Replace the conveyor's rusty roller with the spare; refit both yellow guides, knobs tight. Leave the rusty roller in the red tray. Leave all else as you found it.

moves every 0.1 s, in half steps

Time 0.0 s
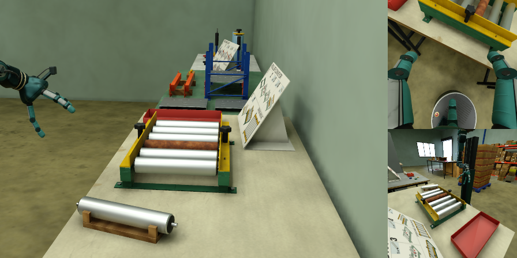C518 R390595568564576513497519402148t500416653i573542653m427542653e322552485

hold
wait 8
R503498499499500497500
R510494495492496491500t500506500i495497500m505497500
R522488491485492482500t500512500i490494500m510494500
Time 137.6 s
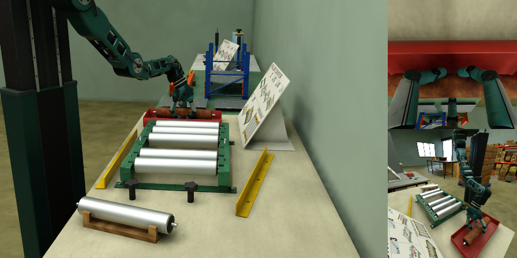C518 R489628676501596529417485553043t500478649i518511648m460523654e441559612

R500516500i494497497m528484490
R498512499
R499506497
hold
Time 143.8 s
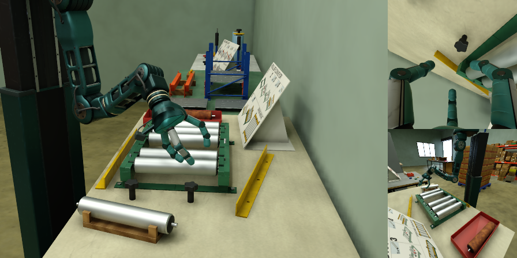C518 R498601500552585493510502600081t500451653i542524653m458524652e420584553

R423526429507518534500
R424528430507518534500
R424528432507518536500
R421528433504516537500
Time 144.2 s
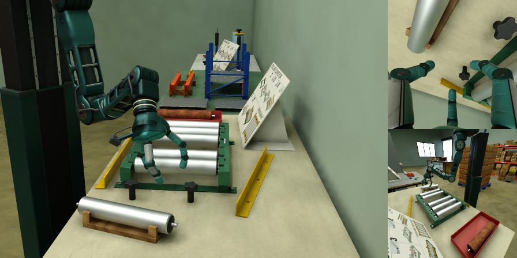C518 R481607485528596493522500598081t500451653i542524653m458524652e424583547

R423528436504516537500
R426528439503516535500
R430528445502516532500
R446522459500512525500
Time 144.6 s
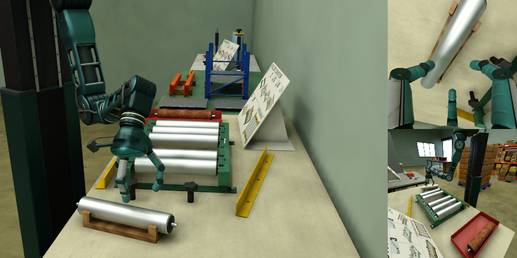C518 R464614473504600494532504595081t500451653i542524653m458524652e427581540

R467512474499508516500
R483506488499504508500
R493502496499502504500
R496500499
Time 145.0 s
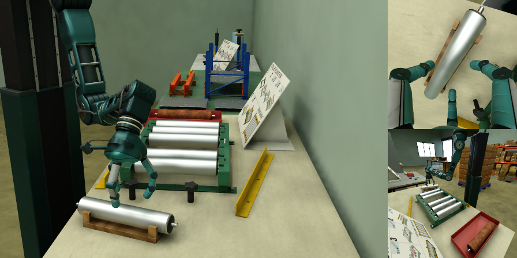C518 R461615470498600494534507594081t500451653i542524653m458524652e428580538

hold
hold
hold
R501514498
R501528496
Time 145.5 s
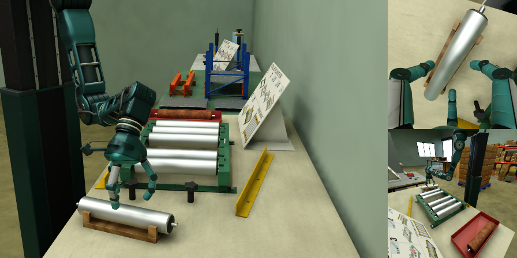C518 R461617470498600494534507594081t500451653i542524653m458524652e428580538

R501538496
R501542498
R500540500
R500534500
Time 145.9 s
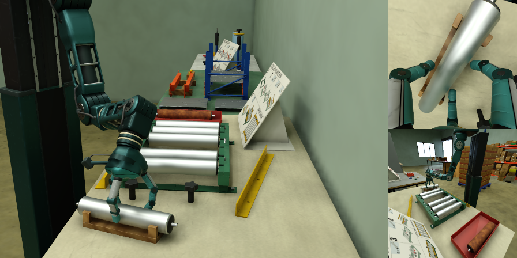C518 R461625469498600494535507594081t500451653i542524653m458524652e427581539

R500520500
hold
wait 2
Rt500506500i495497500m505497500
Rt500511500i490494500m510494500
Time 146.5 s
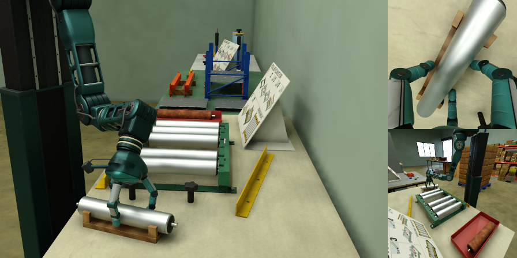C518 R461627469498600494534507594079t500453653i541524653m459524652e426581540

Rt500512500i490494500m510494500
Rt500505500i489494500m510494500
Rt500508498i493496498m507496498
R501500503t500520493i479488491m521488491
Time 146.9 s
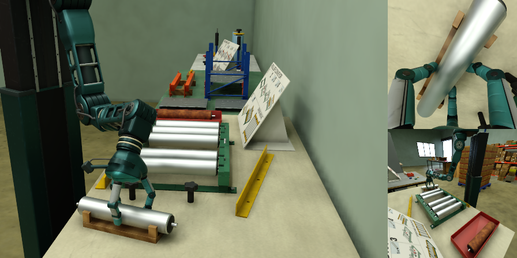C518 R461627469498600494534507594060t500459653i531518653m468518653e426581540

Rt500532487i467481481m533481481
Rt500534486i467481480m533481480
R501490498t500536486i473484484m528484484
R501482498i477487487m523487487
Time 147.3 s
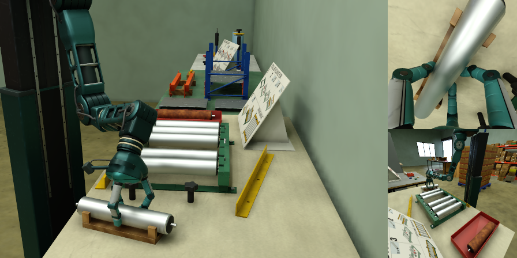C518 R461627470498600494534506594043t500455653i519511647m481511647e426581540

R500476500i479488488m521488489
R500474500
R500464500
R500454500i479488487m521488487
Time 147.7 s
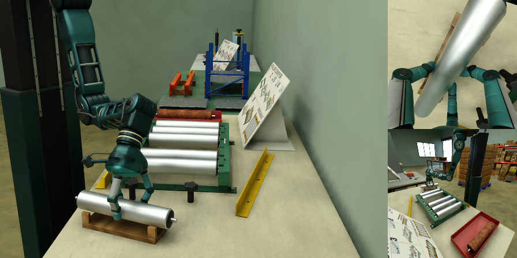C518 R461622469498600494534506594043t500455653i519511648m481511648e427581539

R500454500499500502500
R499462502
R499472502
hold
